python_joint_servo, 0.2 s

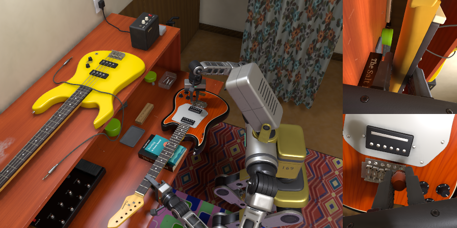R joints 45 76 -28 113 -90 108 115, 365 -377 101, 2 5 -100, 99 12 2, 17. L joints 17 51 -34 114 -136 6 94, 518 145 85, 78 -63 -1, -3 -5 100, 22. Torso joints 221. Base. Camera 263 916 1368, 12 -67 -73, -99 -15 -3
right.servo_j([0.785, 1.333, -0.491, 1.971, -1.571, 1.879, 2.004])
right.gripper.move(0.017)
left.servo_j([0.304, 0.891, -0.589, 1.989, -2.371, 0.108, 1.647])
left.gripper.move(0.022)
torso.move(0.221)
base.move(0.000, 0.000, 0.000)

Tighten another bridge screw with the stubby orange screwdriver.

right.servo_j([0.779, 1.343, -0.488, 1.976, -1.566, 1.875, 1.483])
right.gripper.move(0.010)
left.servo_j([0.302, 0.891, -0.596, 1.981, -2.369, 0.096, 1.646])
left.gripper.move(0.000)
